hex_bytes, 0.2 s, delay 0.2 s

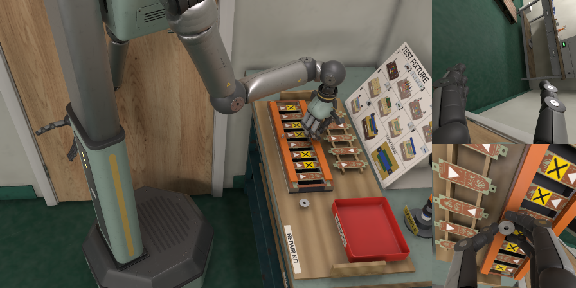R 362 995 1044, -1 100 -1, -87 -1 -49, 23, tips 0 -17 144, 23 10 144, 0 24 147, -23 11 144. L -564 1190 1151, -64 47 -61, -63 -77 7, 126, tips 0 76 145, 23 -74 147, 0 -74 147, -23 -74 147. Base. Camera 1845, 2 71 70, 100 -3 0

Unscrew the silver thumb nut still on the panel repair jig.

7F080880980C7FD256EE88008267ED8007ED7F38007E37F48007EE7F9800800800800800800000800800800800800800800800800800800800800800800
